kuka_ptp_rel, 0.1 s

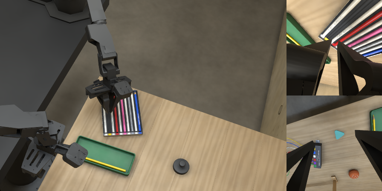R joints 36 -1 103 -1 79 38, 337 -271 192, -2 -3 -100, 3 100 -3, 66. L joints 50 31 86 6 38 9, 404 34 65, 22 -36 -91, 63 76 -15, 10. Camera 640 -673 1212, -11 57 -81, 94 33 11

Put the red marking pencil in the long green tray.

L: PTP_REL {A1 -1.71, A2 -1.43, A3 3.17, A4 2.11, A5 -0.65, A6 -9.36}
